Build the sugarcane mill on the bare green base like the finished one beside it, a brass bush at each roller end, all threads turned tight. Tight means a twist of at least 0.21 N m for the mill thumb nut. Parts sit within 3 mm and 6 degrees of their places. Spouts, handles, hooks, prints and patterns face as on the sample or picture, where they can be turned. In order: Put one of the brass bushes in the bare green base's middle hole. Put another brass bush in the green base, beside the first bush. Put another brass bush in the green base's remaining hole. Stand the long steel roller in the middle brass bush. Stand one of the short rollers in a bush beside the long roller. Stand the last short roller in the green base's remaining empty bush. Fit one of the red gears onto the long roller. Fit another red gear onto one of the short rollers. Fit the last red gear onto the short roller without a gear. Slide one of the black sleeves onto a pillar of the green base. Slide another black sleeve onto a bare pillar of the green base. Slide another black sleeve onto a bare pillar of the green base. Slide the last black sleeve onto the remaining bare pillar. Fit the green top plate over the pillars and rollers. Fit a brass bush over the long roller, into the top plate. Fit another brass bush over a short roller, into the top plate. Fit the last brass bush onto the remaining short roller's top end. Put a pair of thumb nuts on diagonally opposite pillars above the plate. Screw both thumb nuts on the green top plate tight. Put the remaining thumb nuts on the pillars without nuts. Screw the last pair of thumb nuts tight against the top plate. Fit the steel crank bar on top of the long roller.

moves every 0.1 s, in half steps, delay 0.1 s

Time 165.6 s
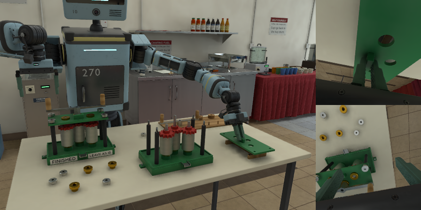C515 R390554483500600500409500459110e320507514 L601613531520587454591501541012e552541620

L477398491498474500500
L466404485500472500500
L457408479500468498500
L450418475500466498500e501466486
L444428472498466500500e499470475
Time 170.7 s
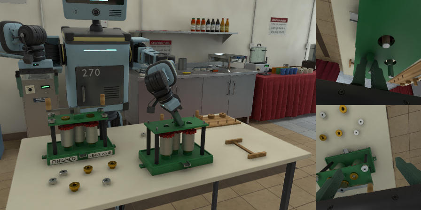C515 R390554483500600500409500459110e320507514 L524586498547586520461500592012e510531564

hold
L500502502500500500512
hold
hold
hold
L500488500
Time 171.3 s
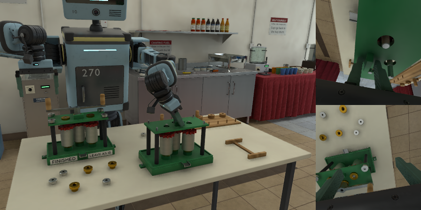C515 R390554483500600500409500459110e320507514 L524586499547586520461500592024e510532564

L500470500
L490456498499500504500
L475454495496500509500
L449464492493500515528
L419486488492498521500
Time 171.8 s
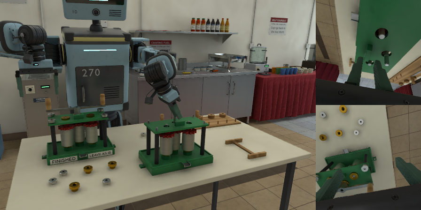C515 R390554483500600500409500459110e320507514 L519577498541589518461500592028e511527564

L397506483489496526500
L391516482488496528500
L395522483488498528500
L398526481487498526500
L397532483487498526500
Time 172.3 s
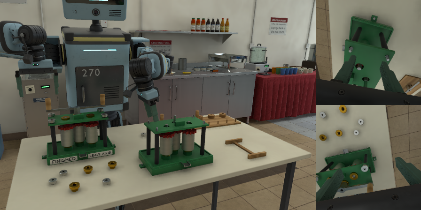C515 R390554483500600500409500459110e320507514 L490581493517598508459500591052e506531562

L397538483486498528500
L404546482487496526500
L407554483487496526500
L415564485489498524500
L429574488489498522500
